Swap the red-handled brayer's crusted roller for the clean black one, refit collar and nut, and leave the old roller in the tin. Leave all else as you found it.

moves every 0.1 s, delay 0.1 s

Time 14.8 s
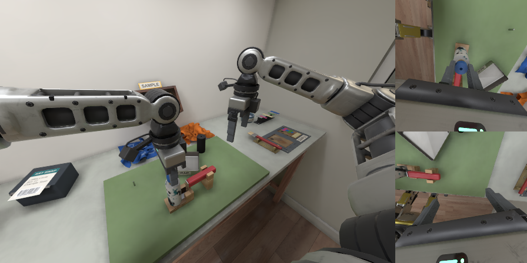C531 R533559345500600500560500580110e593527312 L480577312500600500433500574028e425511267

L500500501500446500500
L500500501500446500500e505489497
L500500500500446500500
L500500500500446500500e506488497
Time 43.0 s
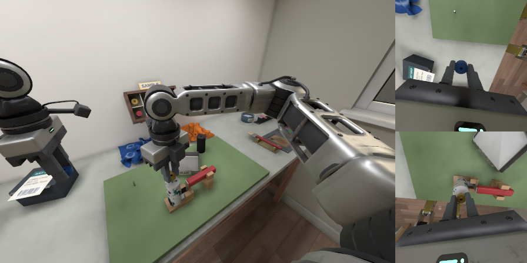C531 R480573313500600500560500580020e550522328 L418563304500600500544500410028e398494236

R493475506
R488490510
R482506514
R478521517
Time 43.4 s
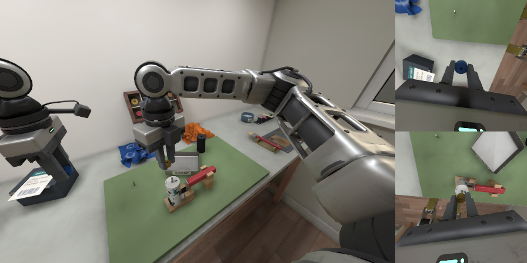C531 R476566316500600499560500580020e545520328 L418563304500600500544500410028e398494236

R476531519e479511501
R475536520
R475537520
R475538519
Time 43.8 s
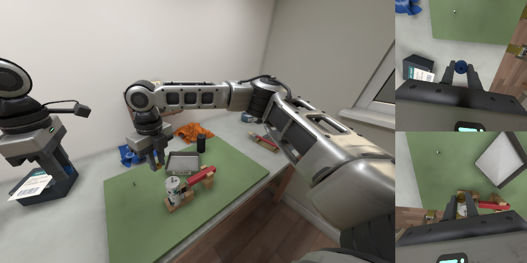C531 R465579324501600499560501580020e536527328 L418563304500600500544500410028e398494236

R476538519
R482539515
R488539510
R494531505
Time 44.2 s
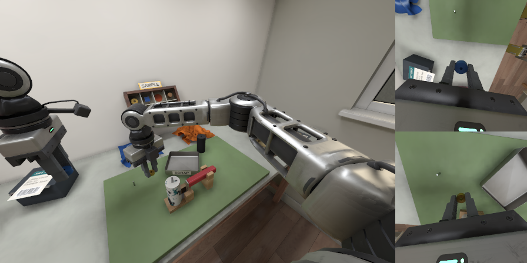C531 R457596331501600499560500580020e527536327 L418563304500600500544500410028e398494236

R498521501e496507499
R500510500
R500503500
hold
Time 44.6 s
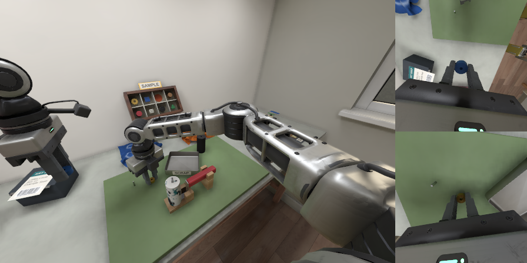C531 R455604332500600500560500580020e527538327 L418563304500600500544500410028e398494236

hold
hold
R500502500
R500504500
R500506500
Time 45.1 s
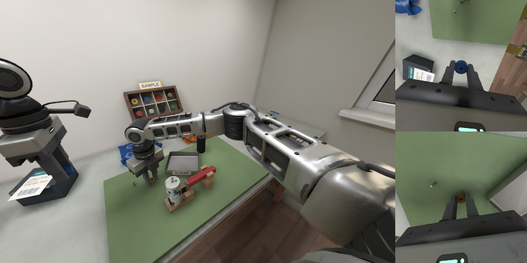C531 R455605332500600499560500580020e526539327 L418563304500600500544500410028e398494236

R500506500
R500505500
R500505500
R500508500
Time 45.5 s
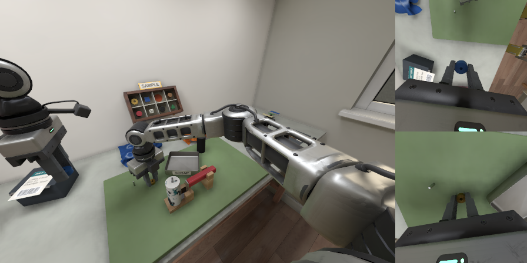C531 R455607332500600499560500580020e526540327 L418563304500600500544500410028e398494236

R500500500
hold
hold
hold
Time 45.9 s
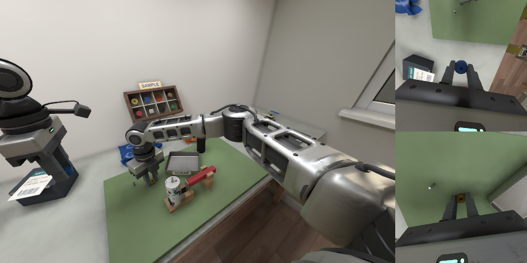C531 R455607332500600499560500580020e526540327 L418563304500600500544500410028e398494236

hold
hold
R500500500500500500513
hold
hold
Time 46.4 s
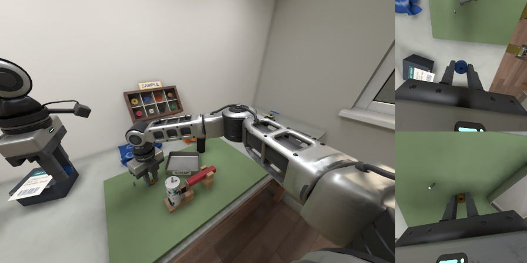C531 R455607332500600499560500580033e526540327 L418563304500600500544500410028e398494236

hold
R500496499
R500489499
R501477500
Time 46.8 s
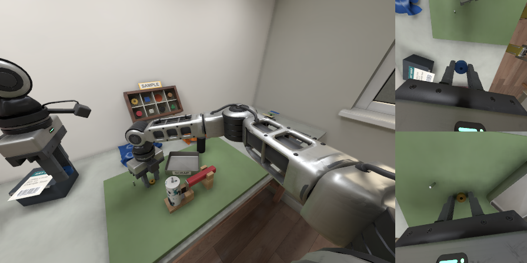C531 R455605332500600499560500580033e527539327 L418563304500600500544500410028e398494236

R502465499
R505457496
R510454492e510476502
R514454489500500500529e513473501
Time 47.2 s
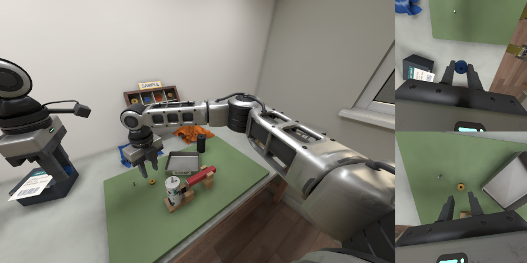C531 R458587330500600500560500580033e530531328 L418564304500600500544500410028e398494236

R519457485
R524461482
R527463479
R528469477500500499500
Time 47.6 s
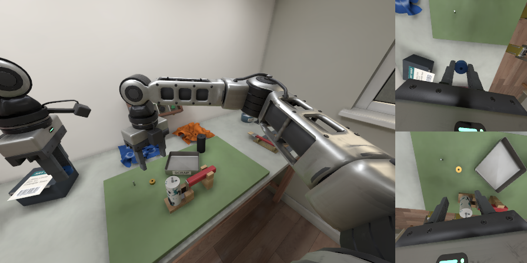C531 R468569322499600500560500580062e540521328 L418563304500600500544500410028e398494236

R529478477
R526491480
R519507485
R512519490
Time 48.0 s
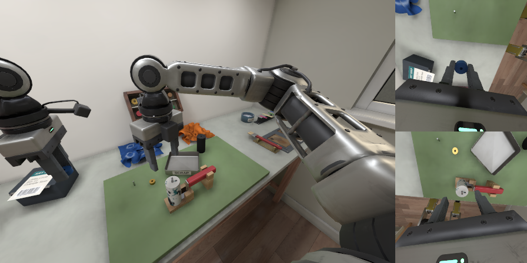C531 R479564314500600500560500580062e549519328 L418563304500600500544500410028e398494236

R506522495e505506501
R502516498
R500507500
R500502500
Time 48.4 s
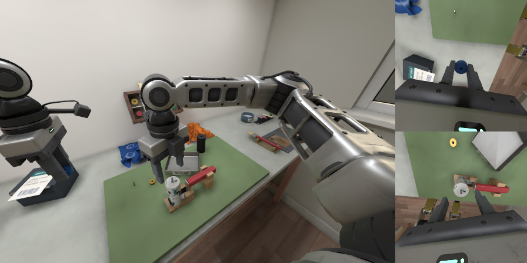C531 R480571312500600500560500580062e550521328 L418563304500600500544500410028e398494236

hold
R500500500
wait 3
R500509500
R500519500
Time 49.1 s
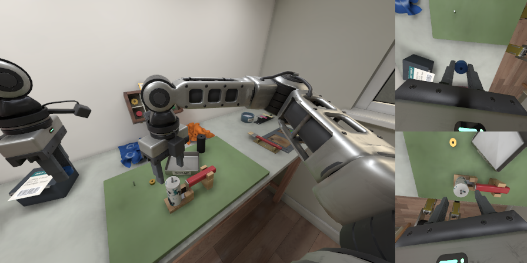C531 R480573312500600500560500580062e550522328 L418563304500600500544500410028e398494236

R500529501
R500535500
R500531500
R500523500
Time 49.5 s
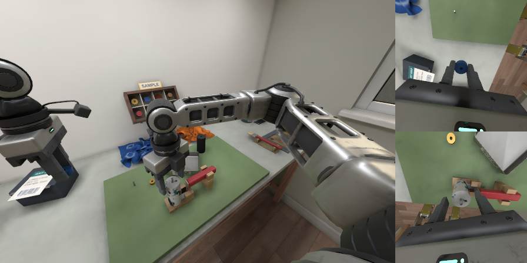C531 R480586312501600500560500580062e550529329 L418563304500600500544500410028e398494236

R500512500
hold
hold
R500500500500500500475
hold
